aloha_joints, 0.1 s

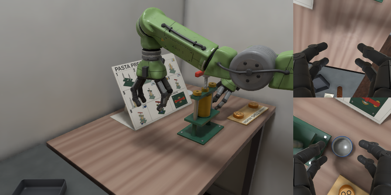R joints 0 -17 69 46 41 -84 82, 606 -126 81, 45 27 -85, 52 -86 0, 67, tips 18 -41 146, 18 42 146, -18 42 146, -18 -42 147. L joints 8 31 43 39 120 148 126, 629 279 200, 0 0 -100, -97 -25 0, 60, tips 19 38 146, 18 -38 147, -18 -37 146, -18 37 146. Torso joints 741. Base. Camera 149 817 522, 63 -67 -39, -73 -68 0
[0.147, 0.533, 0.745, 0.689, 2.090, 2.581, 2.202, 0.47, 0.019, 0.038, 0.146, 0.018, -0.038, 0.147, -0.018, -0.037, 0.146, -0.018, 0.037, 0.146, -0.008, -0.305, 1.203, 0.811, 0.708, -1.461, 1.427, 0.53, 0.018, -0.041, 0.146, 0.018, 0.042, 0.146, -0.018, 0.042, 0.146, -0.018, -0.042, 0.147, 0.741, 0.000, 0.000, 0.000]

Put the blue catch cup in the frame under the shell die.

[0.147, 0.534, 0.743, 0.689, 2.091, 2.580, 2.202, 0.48, 0.019, 0.038, 0.146, 0.018, -0.038, 0.147, -0.018, -0.038, 0.147, -0.018, 0.038, 0.146, -0.007, -0.291, 1.153, 0.796, 0.693, -1.396, 1.396, 0.53, 0.018, -0.042, 0.146, 0.018, 0.042, 0.146, -0.018, 0.042, 0.146, -0.018, -0.042, 0.147, 0.741, 0.000, 0.000, 0.000]
